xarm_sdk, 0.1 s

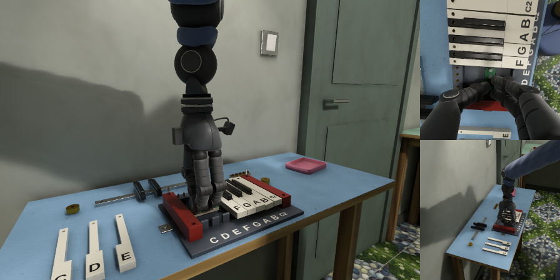R 493 -631 841, -1 0 -100, -17 99 1, 0, tips 0 -11 176, 15 12 178, -15 12 178. Base. Camera 608 -241 1047, -33 -92 -20, -94 34 -1
arm.set_servo_cartesian([493.0, -631.2, 841.2, 179.7, -0.4, -170.4])
arm.set_gripper_position(1)
arm.move_thumb(0.0, -10.8, 175.7)
arm.move_index(15.2, 11.7, 178.3)
arm.move_middle(-15.2, 12.2, 177.5)
base.move(0.0, 0.0, 0.0)

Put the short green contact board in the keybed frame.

arm.set_servo_cartesian([493.2, -631.1, 843.2, 179.7, -0.3, -170.4])
arm.set_gripper_position(0)
arm.move_thumb(0.0, 2.8, 169.0)
arm.move_index(15.2, -0.7, 173.1)
arm.move_middle(-15.2, 1.8, 173.1)
